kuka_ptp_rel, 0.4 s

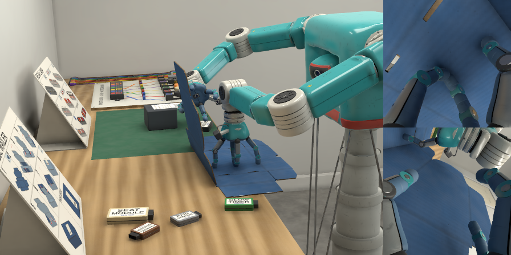R joints 67 57 -82 89 6 41 86, 496 -89 961, 4 99 -13, 35 10 93, 96, tips 0 -54 123, 54 0 123, 0 54 123, -56 0 124. L joints 63 29 -66 98 -113 94 79, 414 80 814, 0 1 -100, 100 2 0, 115, tips 0 62 124, 5 0 122, 0 -66 123, -3 0 122. Torso joints 417. Base. Camera 713 1724 1372, -10 -96 -26, -99 12 -4

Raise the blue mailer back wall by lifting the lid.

R: PTP_REL {A1 0.13, A2 -1.23, A3 -0.19, A4 -2.51, A5 1.58, A6 0.99, A7 2.30}
R: GRIP(96.1)
L: PTP_REL {A1 0.02, A2 -0.05, A3 0.00, A4 -0.19, A5 0.04, A6 -0.03, A7 -0.13}
L: GRIP(123.6)
L: SET_thumb({thumb_x 0.0, thumb_y 16.8, thumb_z -3.8})
L: SET_index({index_x 6.7, index_y 0.0, index_z 2.5})
L: SET_ring({ring_x -3.8, ring_y 0.0, ring_z 1.2})
